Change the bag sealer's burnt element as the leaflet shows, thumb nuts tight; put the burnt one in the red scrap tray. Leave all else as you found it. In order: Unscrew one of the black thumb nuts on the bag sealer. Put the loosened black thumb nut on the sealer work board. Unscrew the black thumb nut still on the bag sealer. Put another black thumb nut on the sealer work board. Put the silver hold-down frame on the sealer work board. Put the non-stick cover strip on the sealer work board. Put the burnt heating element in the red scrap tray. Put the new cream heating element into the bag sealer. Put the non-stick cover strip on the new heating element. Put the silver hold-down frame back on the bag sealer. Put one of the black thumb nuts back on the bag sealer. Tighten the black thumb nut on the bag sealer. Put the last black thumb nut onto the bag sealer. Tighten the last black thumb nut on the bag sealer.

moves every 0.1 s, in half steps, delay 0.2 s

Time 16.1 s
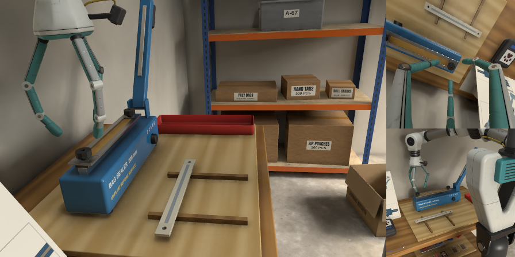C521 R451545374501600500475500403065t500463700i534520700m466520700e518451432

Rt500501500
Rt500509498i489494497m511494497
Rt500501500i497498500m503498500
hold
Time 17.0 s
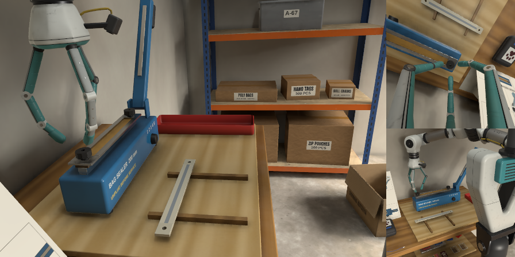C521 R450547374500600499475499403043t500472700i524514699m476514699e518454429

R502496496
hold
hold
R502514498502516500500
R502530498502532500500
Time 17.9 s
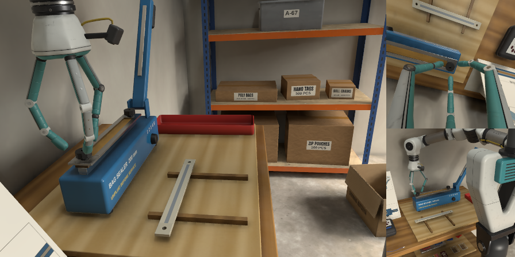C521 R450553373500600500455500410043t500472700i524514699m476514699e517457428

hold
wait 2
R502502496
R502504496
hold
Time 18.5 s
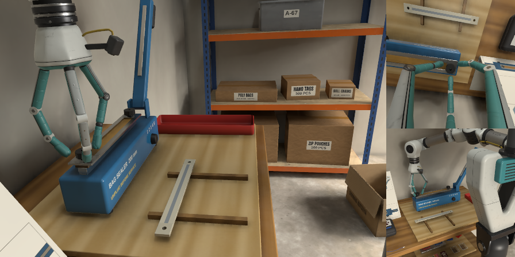C521 R450555374500600500449500414043t500472700i524514699m476514699e517457428

hold
hold
R502498498t500504500i498499500m502499500
Rt500506500i493496500m507496500
Rt500506500i491495500m509495500
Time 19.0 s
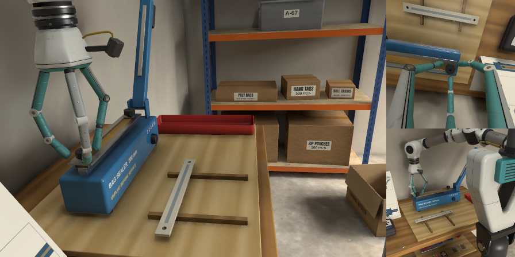C521 R450555373500600500450500414043t500472700i524514699m476514699e517458428

Rt500506500i496498500m504498500
Rt500502500
Rt500513496i486492495m514492495
Rt500524491i470482487m530482487
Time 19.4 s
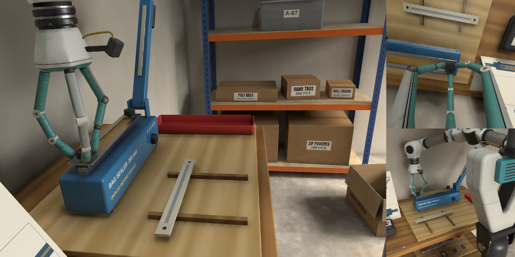C521 R450555373500600500450500414027t500479700i517510699m483510699e517458428

Rt500530487i463479481m537479481
R502498498500492500500t500527489i466481483m534481483
R502496496500452500500t500525491i468483485m532482485
R502496496500404500500t500524491
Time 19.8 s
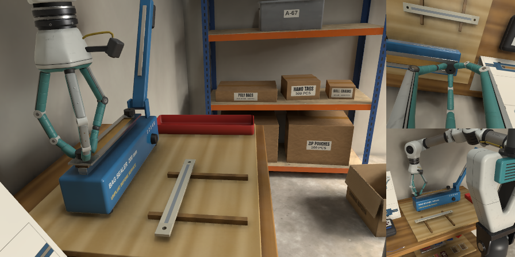C521 R450556374500600500450500414020t500484698i515507698m486508698e517458428

R502496496500368500500m532483485
R502496496500354500500t500523491i470482485m532484485
R500496496500350500500i471482486e500508498
R500496496500350500500m532485486
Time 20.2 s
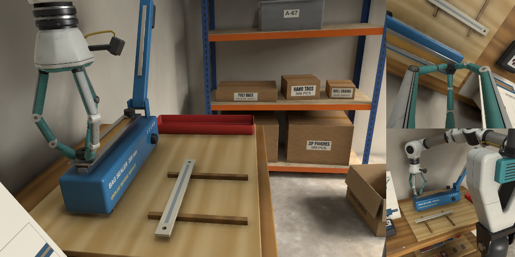C521 R450556374500600500490500400020t500484698i514508698m485507699e517459429

R502496496500350502500t500524491i469483485m532484485
R502496496500350502500
R502496496500348502500
R502496496502348500500
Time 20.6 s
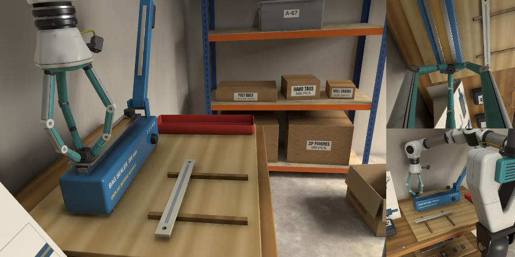C521 R450556374500600500570499428020t500484698i515508699m486508698e517460429

R502496496502348500500
R502496496500350500500
R502496496500350500500t500522492
R502496496500350500500
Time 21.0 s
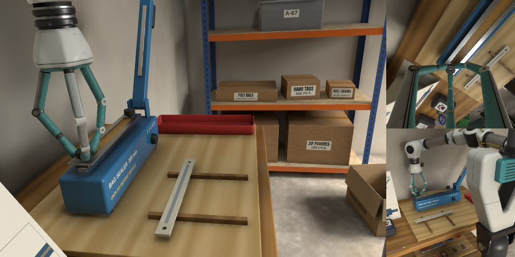C521 R450556374500600500598500519020t500484698i514508699m486508698e517463430

R502496496500348502500
R502496496500348502500
R502496496500348500500i470483486m531485486
R502496496500350500500
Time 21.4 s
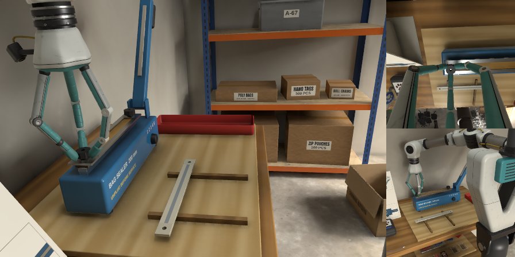C521 R450556374500600500558500582020t500484698i514509698m485508699e517464430

R502496496500350500500
R502496498498350500500t500520493i471483486e500504502
R502496498500348500500
R502496498500348500500m530486486
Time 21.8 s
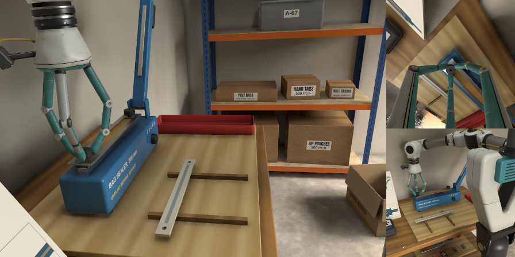C521 R450555374500600500463500593020t500484698i514509698m485508699e517466431

R502496496500348500500
R502496496500358500500
R502496498500398500500
Rm531485486
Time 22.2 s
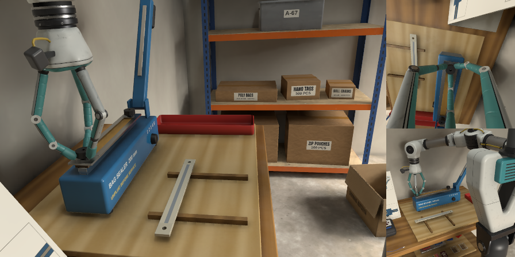C521 R450555374500600500409500541020t500484698i514508698m485508699e517466431

R502496498500480500500
hold
hold
hold
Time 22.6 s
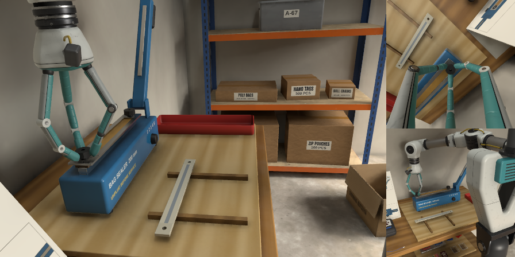C521 R450555374500600500400500498020t500484698i514508698m485508699e517467431

Rt500510497i485492494m516493494
Rt500499500i500500501m500500501
Ri501500500m499500500
Rt500499500i501500500m499501500
Rt500499499i501501499m499501499
Rt500498500i502501500m499501500
Rt500495500i505503500m496503500
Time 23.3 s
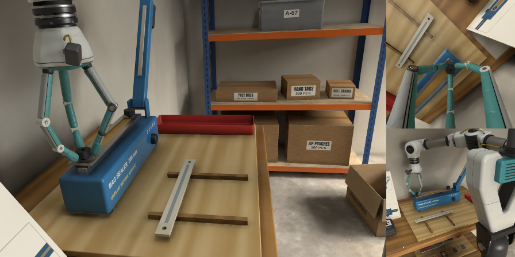C521 R450555374500600500400500497025t500481698i516510699m483509699e517467431

Rt500495501
hold
Rt500498501i502501500
R502498498500526500500m499500500
R502498498500574500500
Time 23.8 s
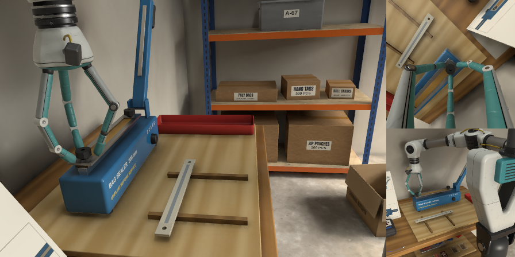C521 R450555374500600500400500497036t500476699i521513699m479512699e517467431

R502498498500618500500
R502498496500640500500
R502498496500648500500
R502496496500650500500
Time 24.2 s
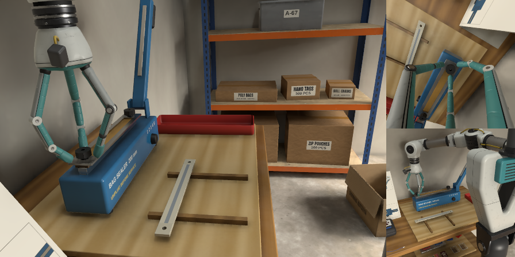C521 R450555374500600500408500539038t500475699i522513699m478512699e517466431

R502496498500652500500e500492496
R502496498500650500500
R502498498500650500500
R502498496500650500500
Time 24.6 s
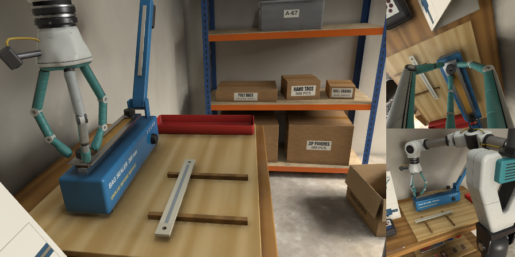C521 R450555373500600500471500596038t500475699i522513699m478512699e517465431

R502498498502652500500
R502498498500652500500
R502498498500650500500
R502498498500650500500
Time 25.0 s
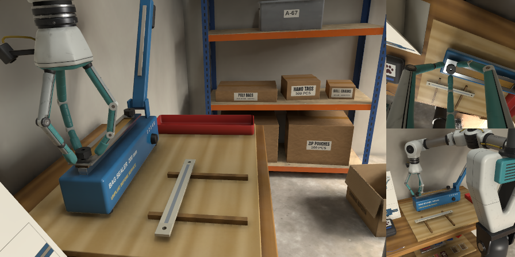C521 R450555374500600500555500583038t500475699i522513699m478512699e517464431

R502498498500650500500
R502496496500652500500
R502498496500650500500e501486490
R502498498500650500500
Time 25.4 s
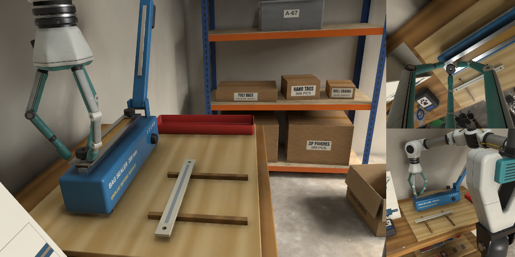C521 R450555373500600500599500511038t500475699i522513699m478512699e517463431

R502498498500650500500
R502498498500652498500
R502498498500652498500
R502496498500652500500
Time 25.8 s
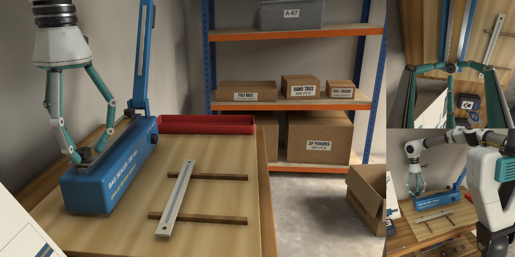C521 R450555373500600500572500431038t500475699i522513699m478512699e517460429

R502496498500650500500
R502496498500650500500
R502498498500624500500
R502498498500578500500
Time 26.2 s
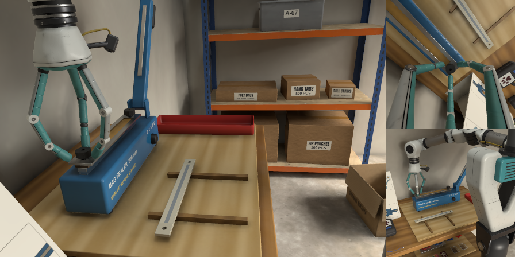C521 R450555373500600500492500400038t500475699i522513699m478512699e517458429

hold
hold
hold
hold
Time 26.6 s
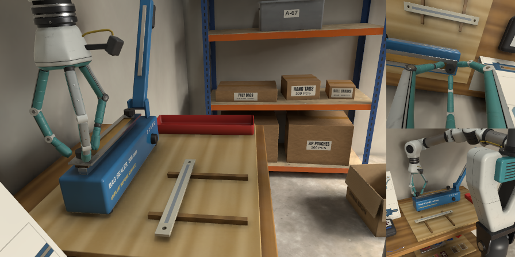C521 R450555373500600500450500413038t500475699i522513699m478512699e517458428

Rt500503500i499499500m502499500
Rt500505500i497498500m504498500
Rt500505500
Rt500505500i497498500m504498500
Ri497498500m504498500
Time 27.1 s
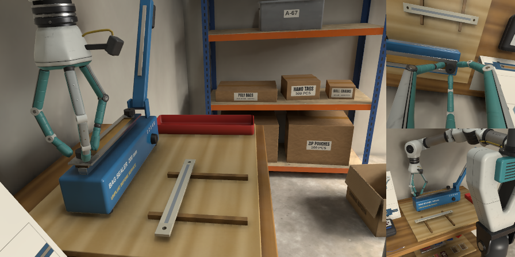C521 R450555374500600500450500414033t500478699i521512699m480511699e517458428

Rt500501500i497498500
R502498496t500504499i497498499m503498499
Rt500513496i487493496m513492495
R502498496500492500500t500514495i486492495m515492494
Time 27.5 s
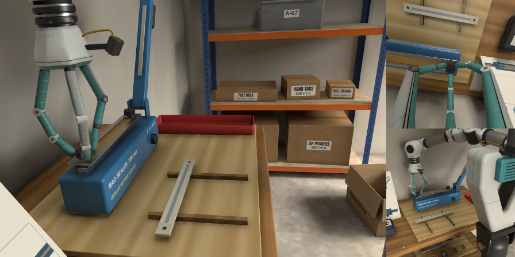C521 R450555374500600500450500414024t500481700i516509699m484509699e517458429

R502498496500452500500t500515495i485491495m516491494
R502498496500404500500t500516495i484490494m518490493
R502498496502368500500t500517494i482487492m521489492
R502498496500354500500t500519493i480486491m523488490
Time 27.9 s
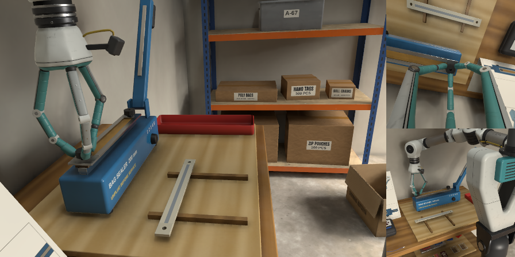C521 R450555374500600500462500408021t500483699i514509698m485508698e517458429

R502498496500350500500t500520492i479485490m525487489
R502496496500350500500t500521492i478484489m525487489e500512502
R502496496500350500500t500522492i477483489m526486489
R502496496500350502500t500525490i473480486m530484485
